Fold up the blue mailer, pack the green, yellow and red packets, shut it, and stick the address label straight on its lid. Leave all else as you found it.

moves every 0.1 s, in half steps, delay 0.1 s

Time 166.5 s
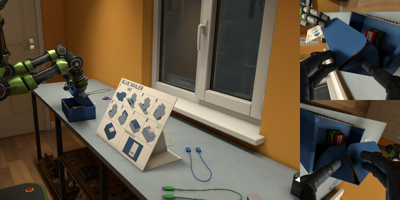C515 R404582607469561573436430532037t500475644i512527646m488530646e337559531 L387580651552547429472588538046t500529644i512462646m488471646e296560636

R484524493497490480500t500503500i500497500m500493499 L486520493500542500500
R484524493497492480500 L486520493500540500500t500501500m500499500
R484524493497494480500 L486520491502542500500m500499500
R486524493499496478500 L488518493504542500500t500502501i500501500m500498500
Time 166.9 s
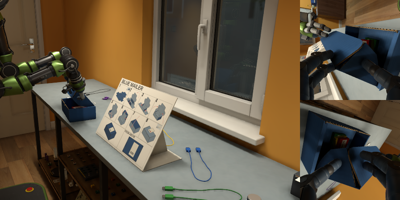C515 R402585606472565571428437529034t500476645i512525646m488530646e332558528 L385583650535547419481588543047t500530644i512462646m488470646e301559639

R486524493499496478500t500502500i500498500m500492500 L488518493506542500500
R486524493501496478500i500499500m500494500 L490516494506540500500t500501500
Rt500501500m500496500 L492512494506530500500
hold
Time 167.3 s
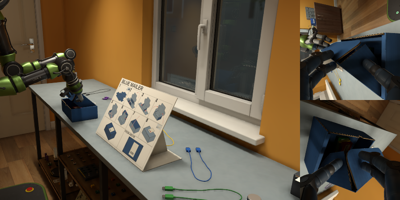C515 R400589605478568570421446528030t500478645i512523646m488526647e327557524 L383586649516549415491587549050t500532644i512463646m488468646e305558641

Rt500499500i500501500m500498500 Lt500499500i500499500m500501500
hold
R498500500 Lt500498500
Li500501500m500502499
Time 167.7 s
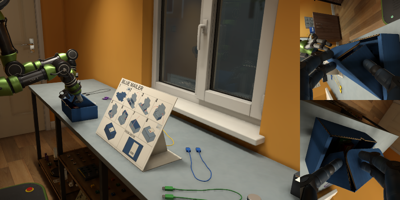C515 R400590605479568570419448527031t500477645i512524646m488526647e326557523 L382587649512551415494586550051t500533644i512462646m488468646e306558641

R500502500m500499500 Li500503500
R502506498498498506500 L496500498t500498500i500504500m500503499
R506510498495496512500t500499500i500501500m500501500 L496502498502498500500i500503500
R510514498493494518500t500498500i500502500m500502500 L496502496504496500500
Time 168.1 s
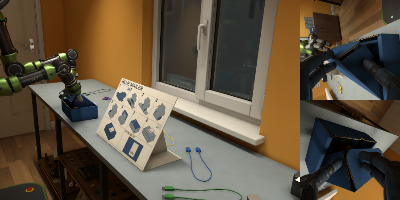C515 R400590605478568570420447527031t500477645i512524646m488526647e327557524 L382587649512551415494586550049t500532644i512464646m488468645e305558641

R512514497493492520500t500499500i500501500m500499500 L496502496
R512514497493492520500t500498500i500502500m500500499 L496502496504494502500t500498499i500502499m500502500
R510514496493492522500t500496500i500504500m500502500 L496502496504496502500t500499499i500501499m500501500
R508518496497496524500t500488500i500511500m500510499 L494502496508498502500
